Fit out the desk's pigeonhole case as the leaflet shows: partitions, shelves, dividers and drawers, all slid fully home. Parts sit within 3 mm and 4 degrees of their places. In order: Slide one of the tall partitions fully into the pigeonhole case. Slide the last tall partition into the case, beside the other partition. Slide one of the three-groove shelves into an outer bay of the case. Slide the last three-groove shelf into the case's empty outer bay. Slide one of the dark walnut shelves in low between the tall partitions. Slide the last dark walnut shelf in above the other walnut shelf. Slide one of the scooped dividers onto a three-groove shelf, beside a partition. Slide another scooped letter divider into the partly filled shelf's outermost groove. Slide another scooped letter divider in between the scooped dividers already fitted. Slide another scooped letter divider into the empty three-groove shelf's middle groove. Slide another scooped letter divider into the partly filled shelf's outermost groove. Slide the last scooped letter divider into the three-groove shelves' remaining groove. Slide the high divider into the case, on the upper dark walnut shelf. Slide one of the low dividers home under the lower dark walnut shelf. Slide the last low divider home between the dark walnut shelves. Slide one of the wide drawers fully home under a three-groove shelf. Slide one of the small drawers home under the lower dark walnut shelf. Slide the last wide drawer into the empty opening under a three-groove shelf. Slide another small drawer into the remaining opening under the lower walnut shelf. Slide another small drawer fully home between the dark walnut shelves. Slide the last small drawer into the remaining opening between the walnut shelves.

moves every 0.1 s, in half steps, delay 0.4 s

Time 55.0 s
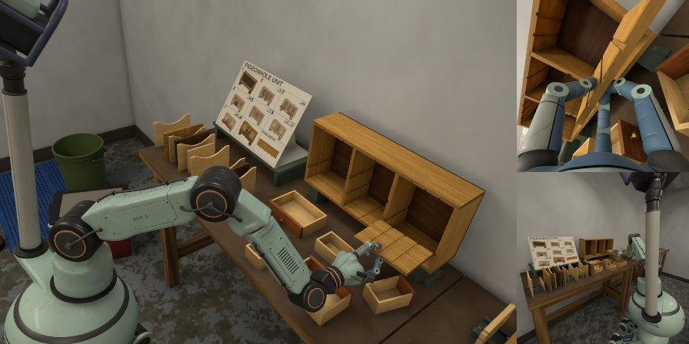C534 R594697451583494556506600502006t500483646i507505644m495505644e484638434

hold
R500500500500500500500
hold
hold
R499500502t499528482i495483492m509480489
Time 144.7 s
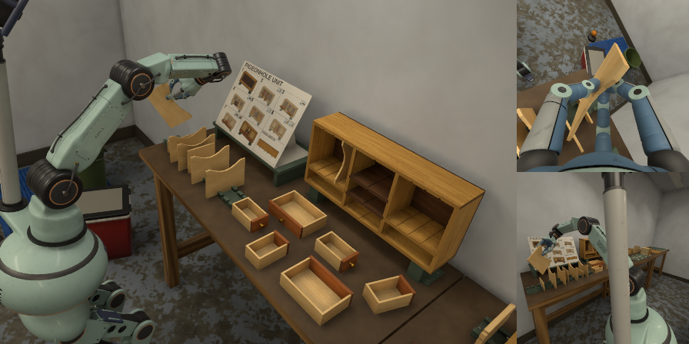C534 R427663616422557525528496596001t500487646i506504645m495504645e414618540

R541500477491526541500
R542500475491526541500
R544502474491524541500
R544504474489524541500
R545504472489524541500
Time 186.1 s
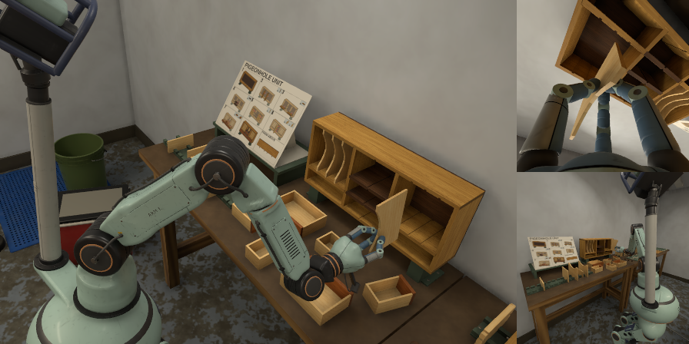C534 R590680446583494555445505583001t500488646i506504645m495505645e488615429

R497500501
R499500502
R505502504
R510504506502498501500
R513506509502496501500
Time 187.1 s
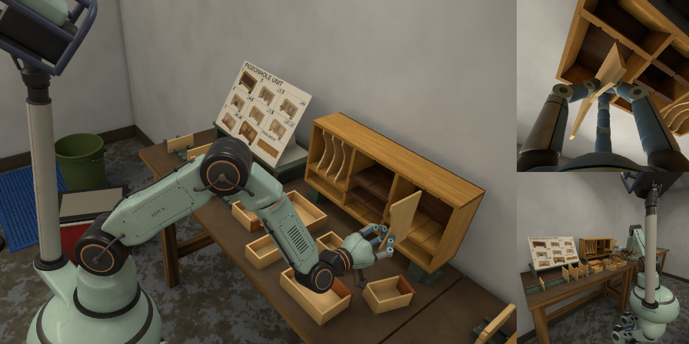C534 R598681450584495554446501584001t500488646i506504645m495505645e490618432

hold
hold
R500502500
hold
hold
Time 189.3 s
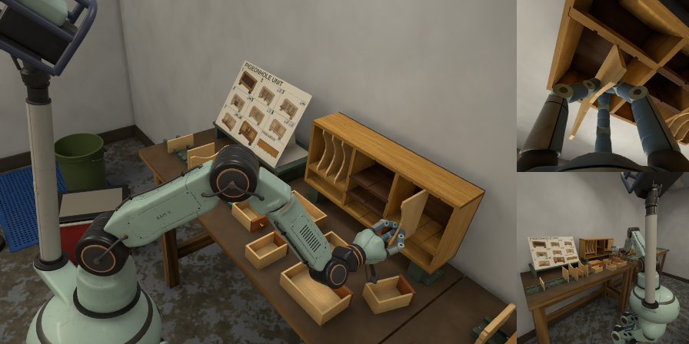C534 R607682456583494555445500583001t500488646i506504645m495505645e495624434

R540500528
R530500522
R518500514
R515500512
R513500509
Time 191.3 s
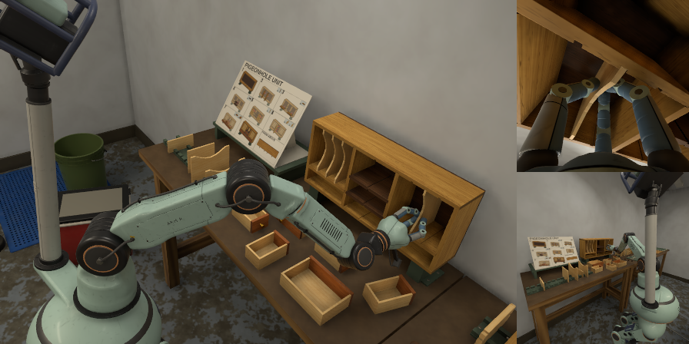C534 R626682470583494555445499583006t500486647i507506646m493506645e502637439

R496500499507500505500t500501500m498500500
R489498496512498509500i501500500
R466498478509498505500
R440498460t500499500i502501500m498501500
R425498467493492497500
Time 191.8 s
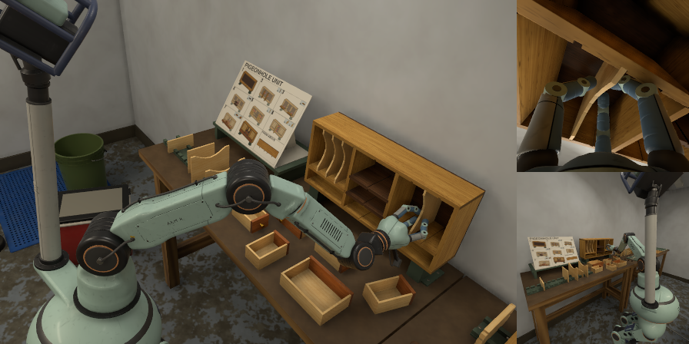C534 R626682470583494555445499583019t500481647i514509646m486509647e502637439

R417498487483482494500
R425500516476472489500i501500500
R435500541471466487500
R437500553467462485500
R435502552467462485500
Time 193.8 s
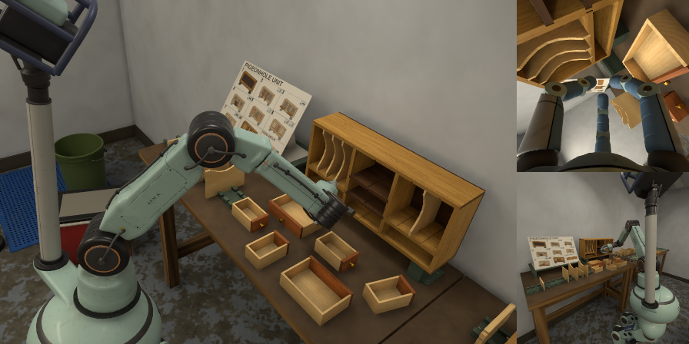C534 R556684503505545589422558475023t500481647i517510647m483510646e480609445

R428502547474462484500
R428502547475462482500
R429504545475462482500
R429504545475462482500
R426502547476462480500
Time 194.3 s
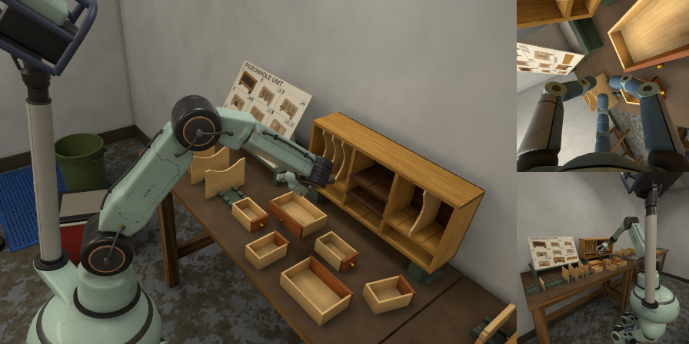C534 R537685516486568572449557436023t500481647i517510647m483510646e470603453

R427504545476462480500
R425504544477460481500
R424506546477460481500
R423508545477460481500
R423510543478460479500
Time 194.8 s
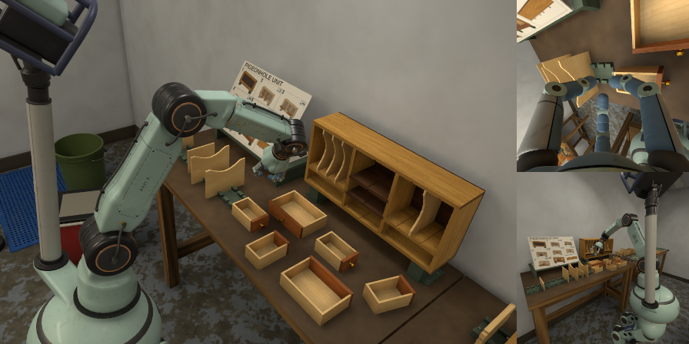C534 R517687528478586546486544411023t500481647i517510647m483510646e460599460

R422510541480460479500
R423508539480462479500
R425508538482464480500
R436508531486470482500
R455506523491478486500
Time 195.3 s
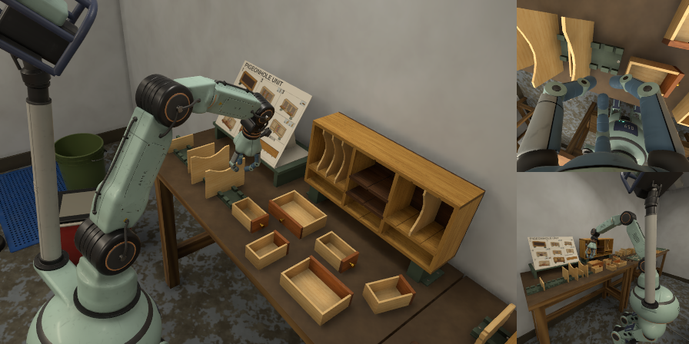C534 R496689540484597518528522407023t500481647i517510647m483510646e451598468

R476502512496488494500
R495500502498496499500
hold
hold
R503524503
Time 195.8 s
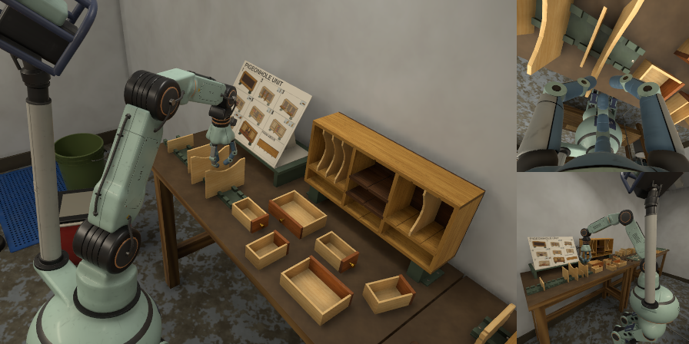C534 R478691549500600501557501418023t500481647i517510647m483510646e443599474

R507546505
R507550505
R505542504501500498500
R502534501
R500530500
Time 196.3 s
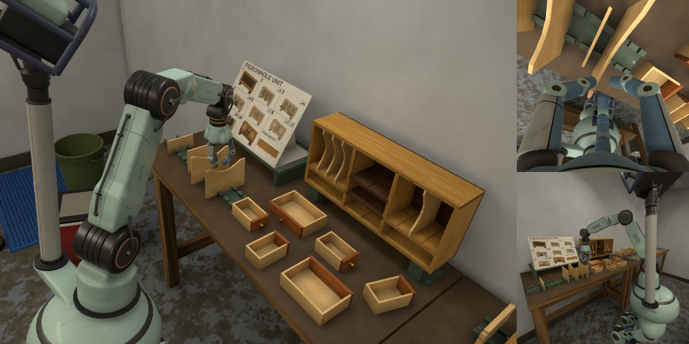C534 R478693549500600500559500419023t500481647i517510647m483510646e444599476

R500520500
hold
hold
hold
Rt500505500i496498500m504498500
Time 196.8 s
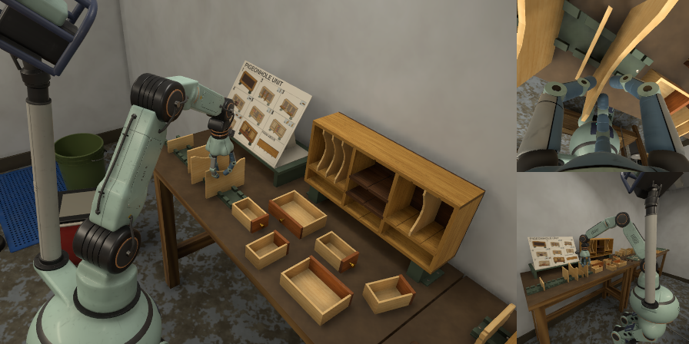C534 R479705550501600500559499419023t500481647i517510647m483510646e446603480

hold
Rt500505500i496498500m504498500
Rt500505500i496497500m504497500
Rt500505500i496497500m504497500
Rt500503500i495497500m504497500
Rt500500499i500500499m505497500
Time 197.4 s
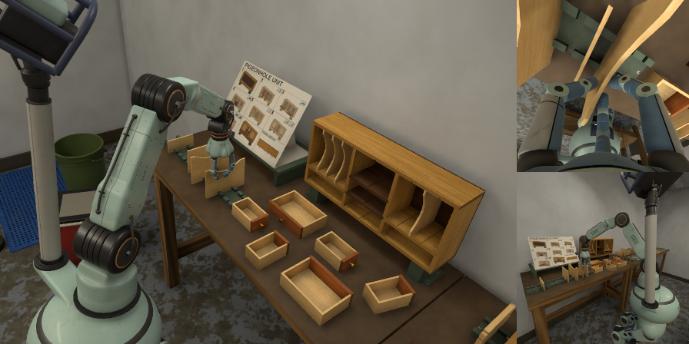C534 R479705550501600500559500419017t500484647i515508647m485509647e446603480

Ri501500499m505497499
Rt500500499m506496499
Rt500504498i496497498m504497497
Rt500512494i487492493m511492492
Rt500518490i480488487m518488486
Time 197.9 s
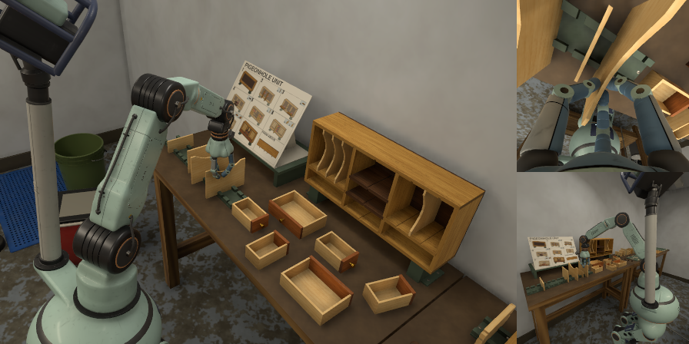C534 R479705550501600500559500419009t500487647i511507647m490507647e446603480

R500494500t500520489i481488486m518487485
R500484500t500519490i482488487m517487486
R500468500
R499452497t500518490m517486487
R495434496
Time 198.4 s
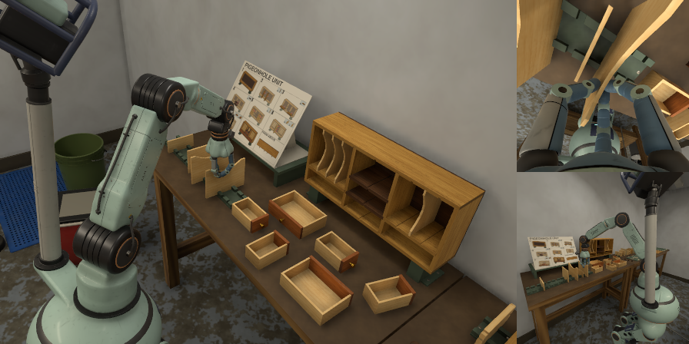C534 R479705550501600500559500419002t500488646i507505645m495505645e446603480

R490412492
R488396487
R491384484502500501500
R519406469508498501500
R561448447515494499500
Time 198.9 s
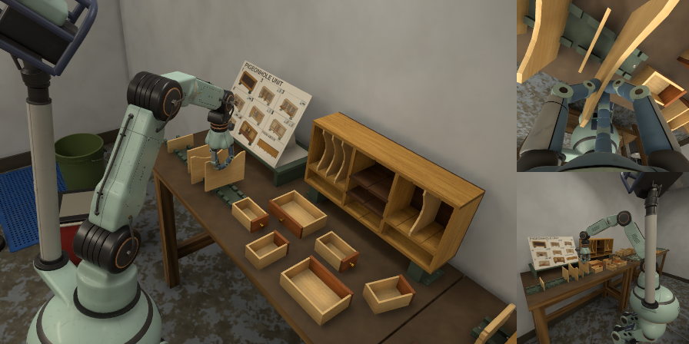C534 R479695550501600500559500419001t500489646i506505644m495505645e444600476

R591482432520492497500m516485487
R597496426523492496500
R594502423524494492500m519487485
R593504420523494490500
R591504419524496488500
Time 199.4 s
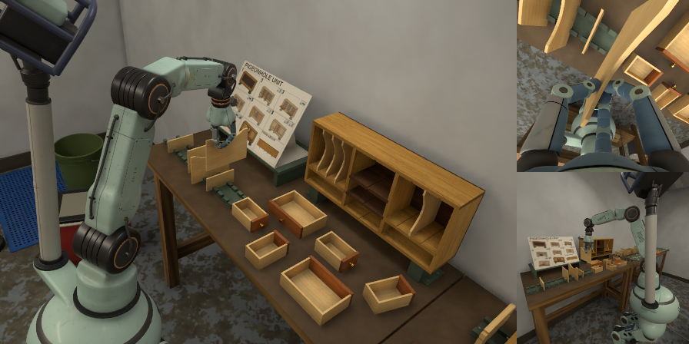C534 R483670542501600507561505421001t500489646i506505644m495505645e440592463

R593504420525496486500
R594506418524496483500
R591506419522498481500
R588506422521500480500
R589506421521502480500
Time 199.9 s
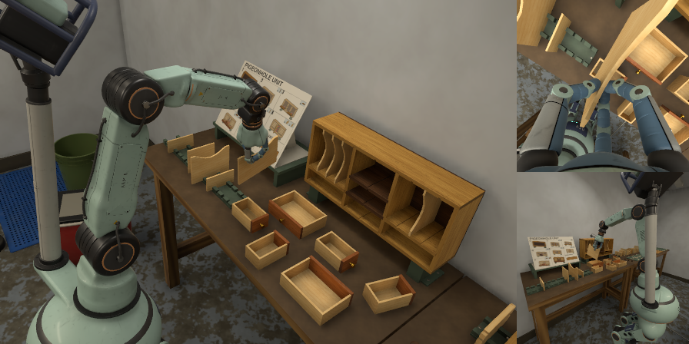C534 R509670521506595530566518427001t500489646i506505644m495505645e439588451

R584506421521502478500
R582508420522502476500
R583508418520502476500
R583510418521504474500
R581512418522504472500
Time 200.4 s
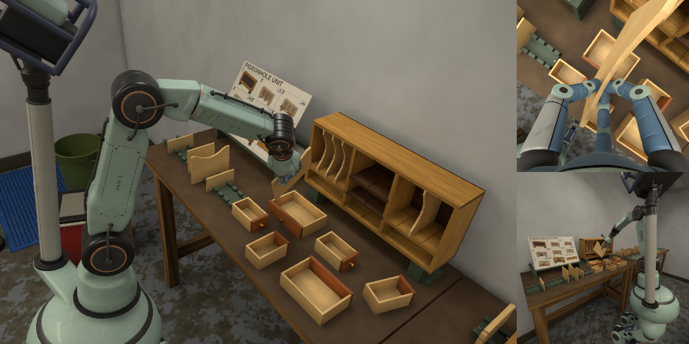C534 R535671499521584550571523433001t500489646i506505645m495505645e443589447

R581516413522506470500
R581516411524508466500
R581518411524510464500
R583518414523512462500
R582520416522512459500
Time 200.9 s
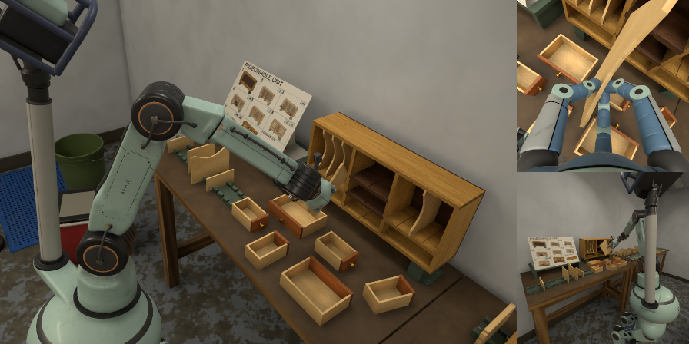C534 R558674477539565565574520436001t500489646i506505645m495505645e456593442

R579520419522514459500
R574522419525516458500
R567520432521516461500
R564520445518516464500
R556514472513512473500
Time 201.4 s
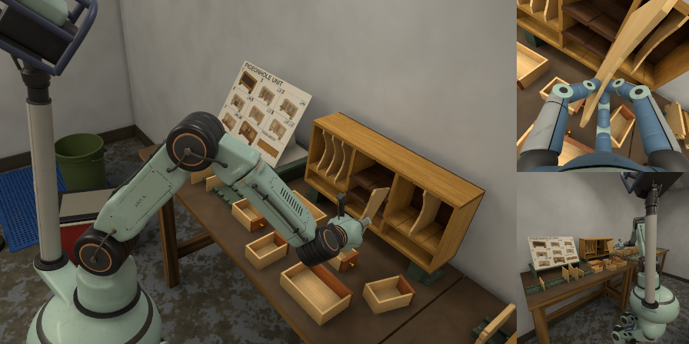C534 R581678452562533572573509433001t500489646i506505645m495505645e476605430

R547508505
R533500521501502496500
R513498516
hold
hold
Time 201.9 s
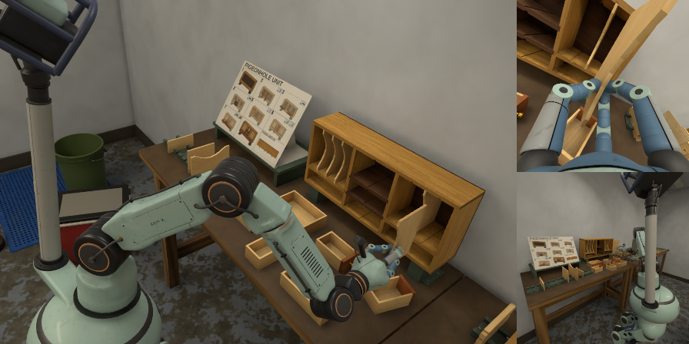C534 R600682435576498565565499424001t500489646i506505644m495505645e494624420

hold
hold
hold
hold
hold
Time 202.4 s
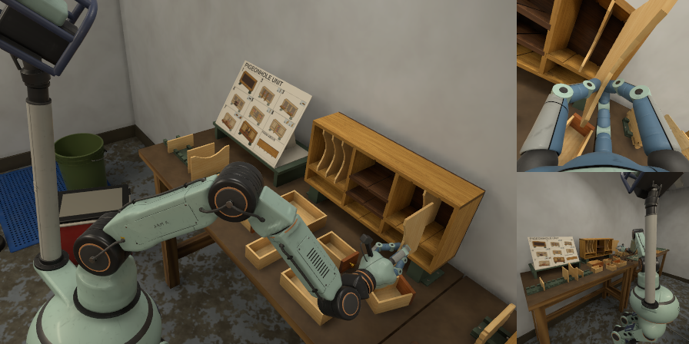C534 R604682438576496564564498423001t500489646i506505644m495505645e496626421

R504500506503500499500
R509500510503502499500
R511500511
R512498509503502499500
R510498508503502499500
R510498508
R506498507500502500500
R505500504
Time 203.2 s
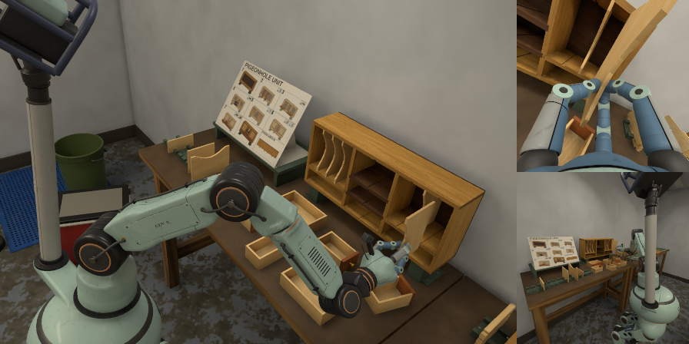C534 R606682439577495564564499423001t500489646i506505644m495505645e496627422

hold
hold
hold
R502498501
R504498501
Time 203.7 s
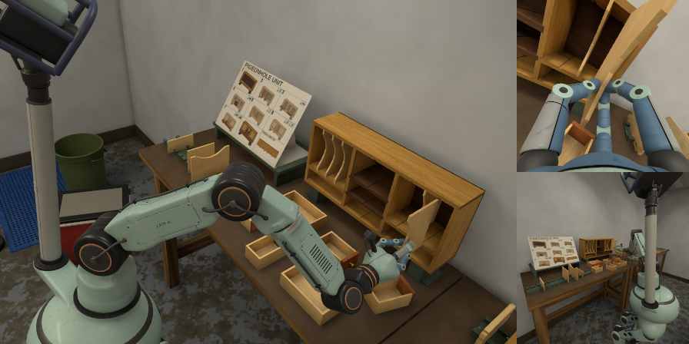C534 R608681441578494562563499422001t500489646i506505644m495505645e497628423

R507500505
R510500508
R513498509
R513498509
hold
hold
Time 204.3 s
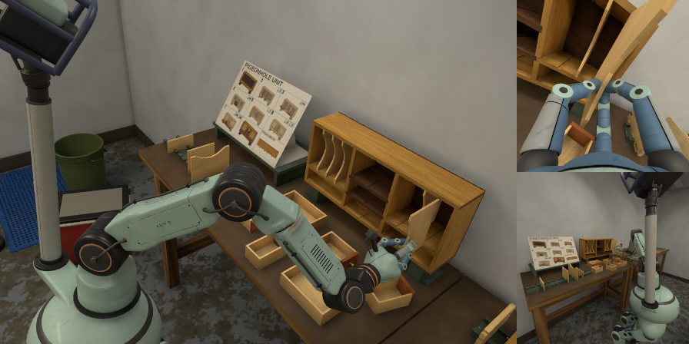C534 R609681442578494562563499422001t500489646i506505644m495505645e497628423

hold
R500500500
R504500501
R516500513
R532500523
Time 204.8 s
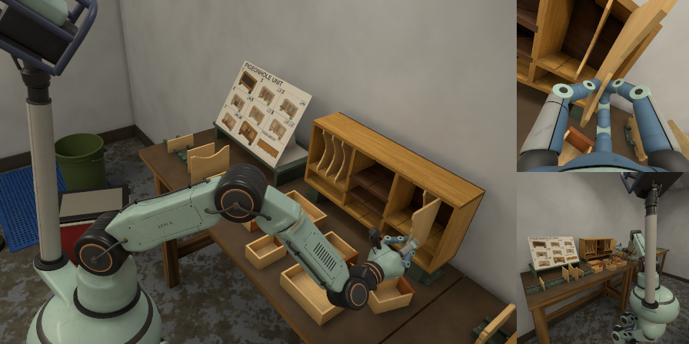C534 R611681443578494562563499422001t500489646i506505644m495505645e498630424

R542502531
R546500535
R547500533502502501500
R546500535
R546500535
R542500529
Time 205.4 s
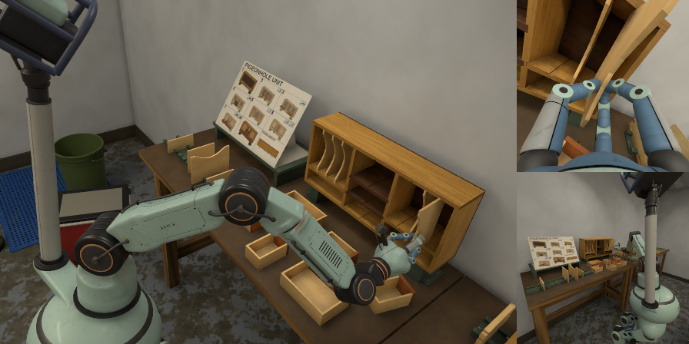C534 R617681448578494563563499422001t500489646i506505644m495505645e500634426

R531500520
R518500514
R515500510
R513500509
R509500505
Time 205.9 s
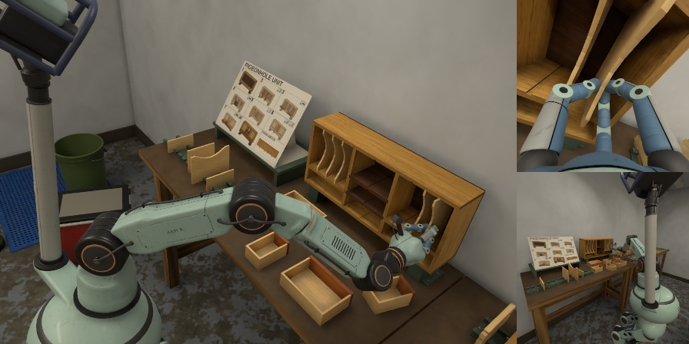C534 R630681457578494562562500422001t500488646i506505644m495505645e505644430

hold
hold
R501500503
Rt500514493i486491491m514490490
R502500501t500505498i495497497m505496497
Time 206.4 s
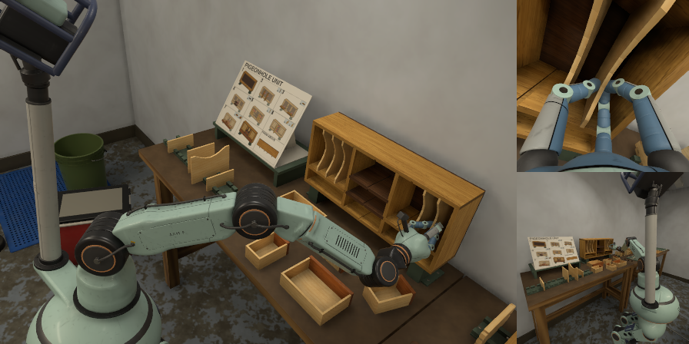C534 R633681459578494562562500422001t500488646i506505644m495505645e507647431

Rt500499500i501500500m499500500
Rt500497500i503501500m497501500
Rt500495500i504502500m496502500
Rt500495499i505502500m492503500
Rt500496500i506503502m491503501
Rt500499500m494502501
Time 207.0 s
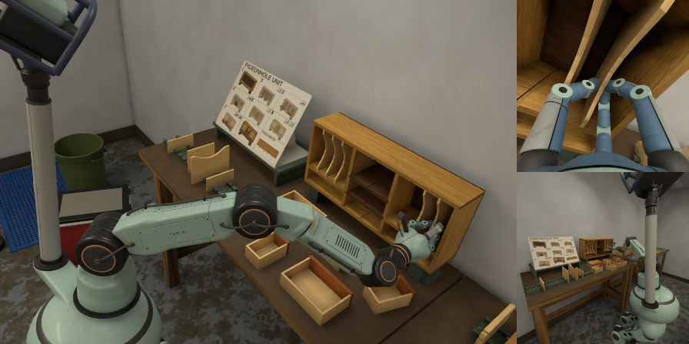C534 R633681459578494562562500422005t500487647i507506645m494506646e507647431

R498500499498500499500i503501501
R495498496493500495500
R485498488490500492500i501500500
R459498467m499500500
R431496456497498497500t500499500i502501500m498501500
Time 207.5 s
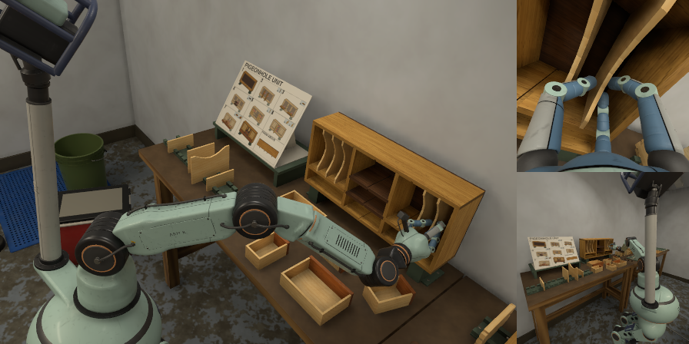C534 R634681460578494562562500422019t500481647i514509646m485509646e507647431

R417496476489488496500
R416498513479478492500
R418498546474468490500
R424498565471462491500
R424500574469460490500
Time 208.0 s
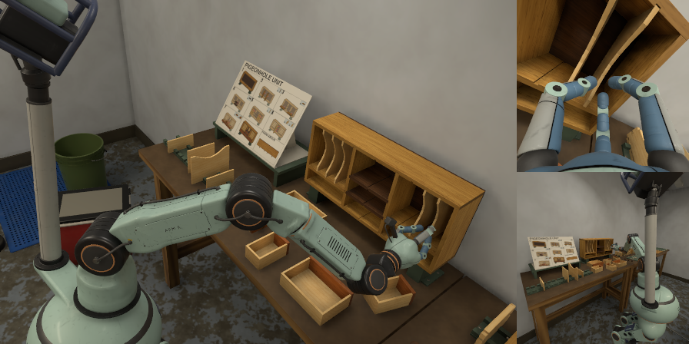C534 R622681453577494563563492423021t500481647i516509646m484509646e503639428

R422500573468460488500
R420500574470460488500
R419500576470458488500
R419500576471458487500
R422500575471458487500
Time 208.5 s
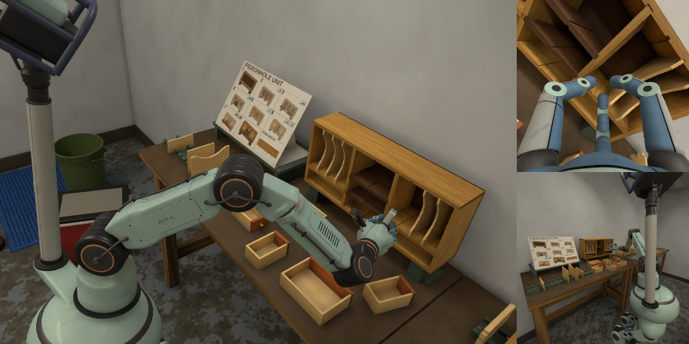C534 R600681468555507583580468450023t500481647i517510646m483510646e497627430

R422500575469458486500
R420500574469460486500
R420500574471460487500
R422500575471460487500
R422500573472460485500
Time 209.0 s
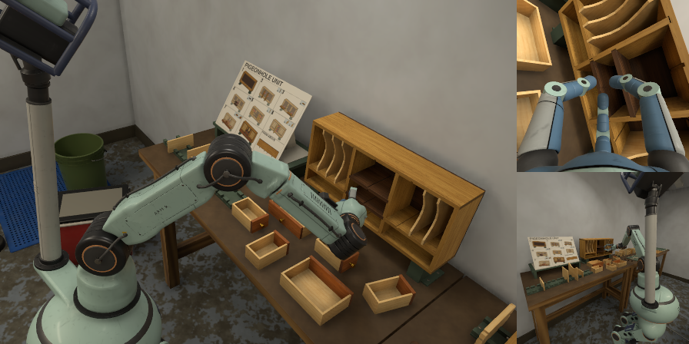C534 R577682488523527593586449493023t500481647i517510646m483510646e490619437

R419500572472460485500
R417502571472460485500
R414504572472460483500
R414504572474460484500
R411502571474460484500
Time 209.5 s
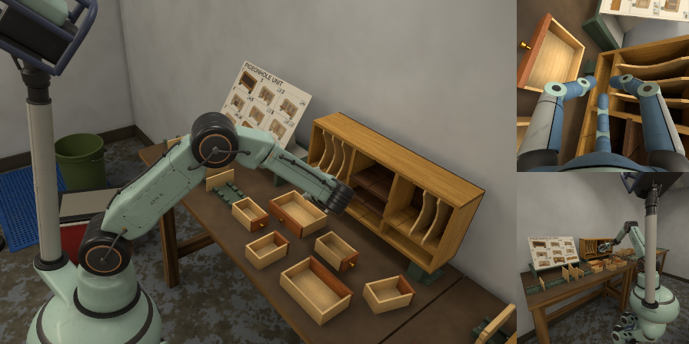C534 R555683509495552586572442539023t500481647i517510646m483510646e482611447

R409504568474460484500
R409504570474460484500
R409504570475462482500
R405504568477460481500
R403504568478460479500
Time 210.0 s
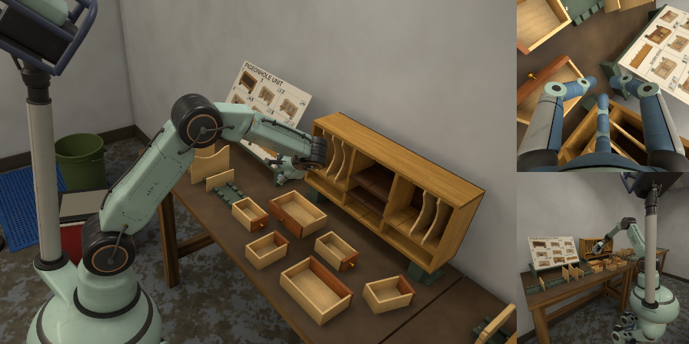C534 R530684528477574564541448575023t500481647i517510646m483510646e471605458

R403506568478460479500
R401508567478460479500
R399510568481460478500
R396510565481460478500
R396512563481460478500
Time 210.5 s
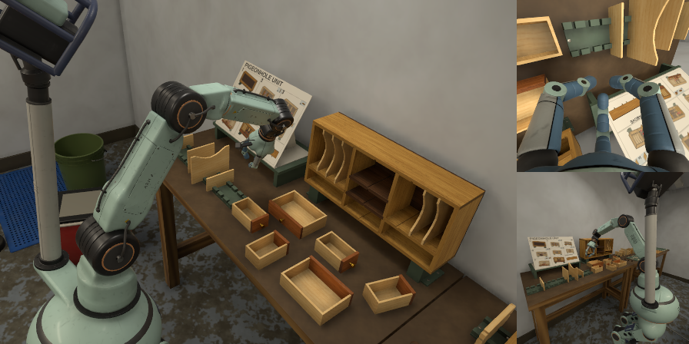C534 R504686546474590535500464593023t500481647i517510646m483510646e460603468

R395514560483462476500
R402512554486464475500
R420508540488472480500
R442506529492480486500
R469504514497490492500
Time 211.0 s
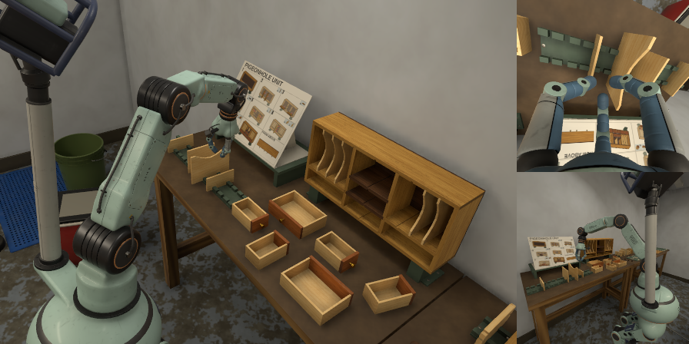C534 R477690564487599509459486590023t500481647i517510646m483510646e449605481

hold
R500500500
hold
R502504501
R504524501502498501500
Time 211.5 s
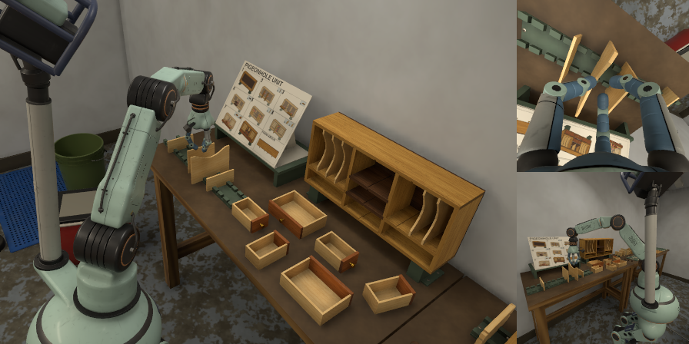C534 R461691572501600500441501581023t500481647i517510646m483510646e439608490

R506544502
R506548502
R502542501
R500536500
R500532500
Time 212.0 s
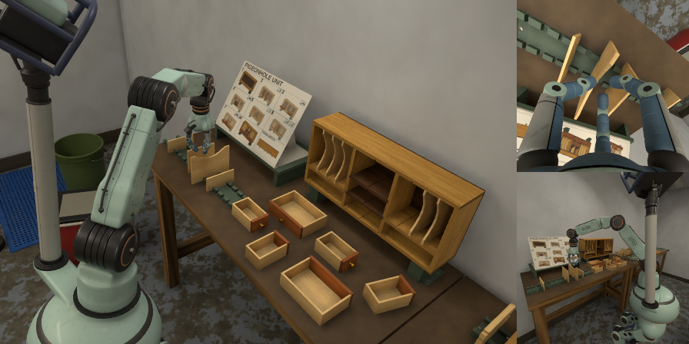C534 R461695572500600500441500581023t500481647i517510646m483510646e440609491

R501520498
hold
hold
hold
Rt500505500i496498500m504498500
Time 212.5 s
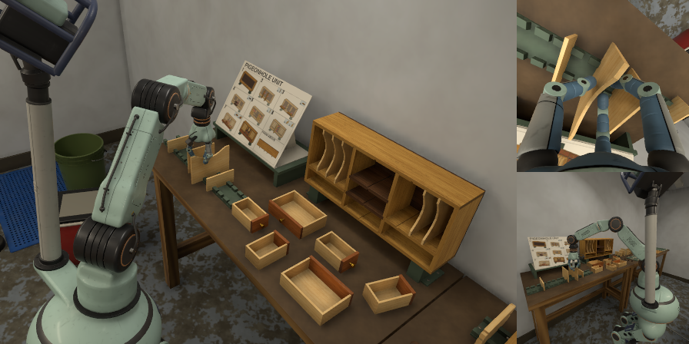C534 R462705573500600500441500581023t500481647i517510646m483510646e441611493

hold
Rt500505500i496498500m504498500
Rt500505500i496498500m504497500
Rt500505500i496498500m504497500
Rt500503500i496497500m504497500
Rt500499500i496497500m499500500
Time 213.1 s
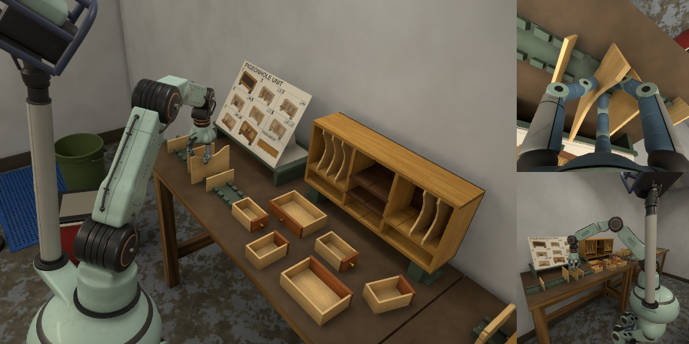C534 R462705572500600501441500581017t500484647i514509646m486509647e441611493

Rt500499499i495496499m499500499
Ri495496499
Ri495496499
Rt500508496i493495495m508495496
Rt500516492i486491489m517490490
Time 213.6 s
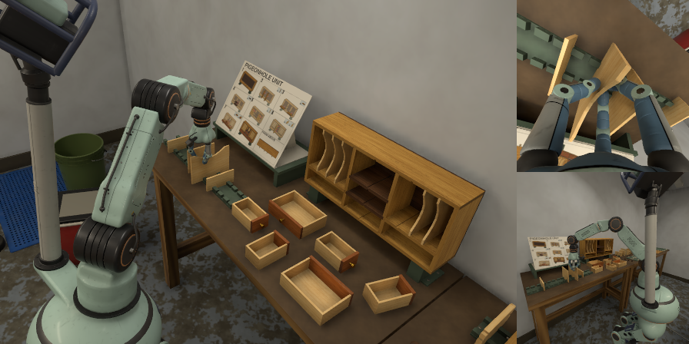C534 R462705572500600501441500581009t500487648i510507647m489507647e441611493

R500498500t500521489i480487483m522487485
R500488500t500519490i482487486m517489488
R500476500i483486486m518489487
R498458499
R496440499
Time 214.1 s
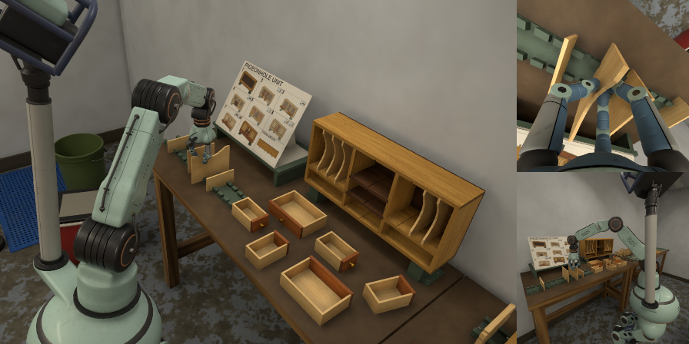C534 R462705572500600501441500581003t500488646i505505646m492505645e441611493

R491414495
R489394489
R497388480503500497500i481487485
R513398471505500493500
R551440451509500487500
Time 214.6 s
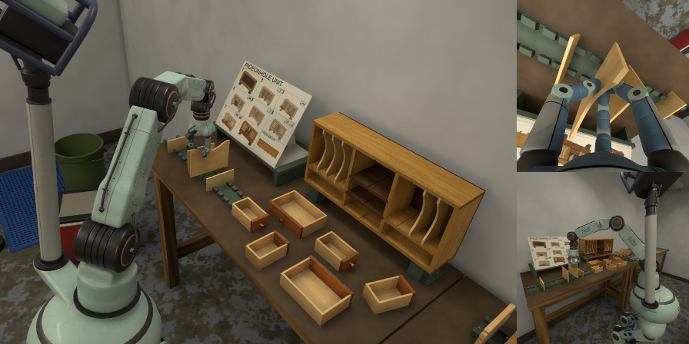C534 R461697572500600501441500581001t500489646i505505645m494505644e440609491

R585488434514502480500
R600508425516502476500
R599512420516502474500
R597516420517502472500
R597516420517500472500
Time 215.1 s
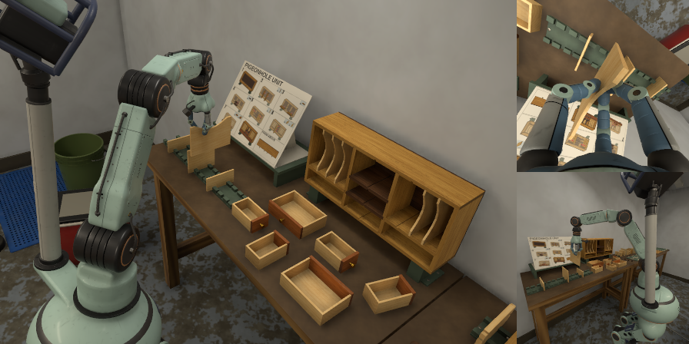C534 R465671565506600505441499581001t500489646i504505645m494505644e438599478

R597514420517502472500
R598514418518502470500
R596514419518502470500
R596512417520504471500
R595512415520504469500
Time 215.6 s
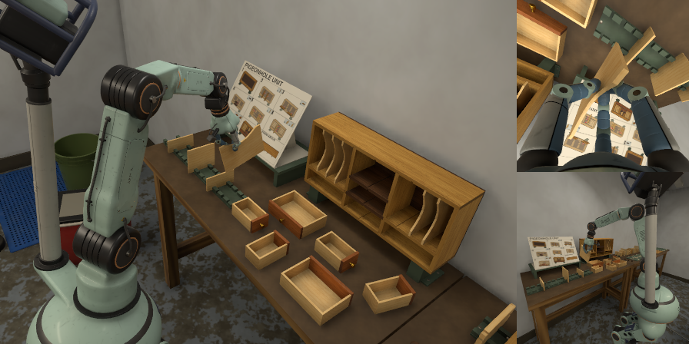C534 R493674544529593521442500581001t500489646i504505645m494505644e436590457

R594512412519504469500
R590510412518504470500
R588510412518504470500
R588508410518502470500
R587506409515502472500
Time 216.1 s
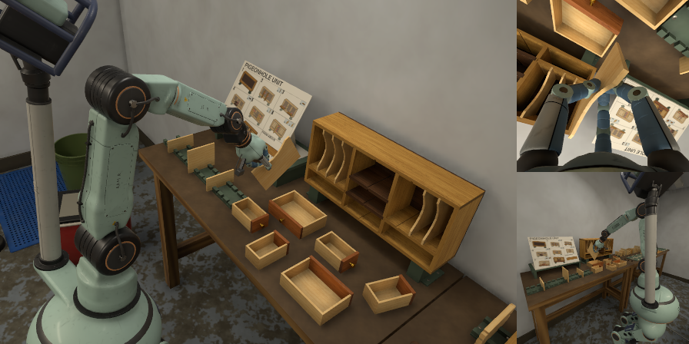C534 R520677521553577536443500582001t500489646i504505645m494505644e432586446

R581508413515502473500
R580508415517504472500
R580508415519504473500
R580506415519502473500
R579504417518502470500
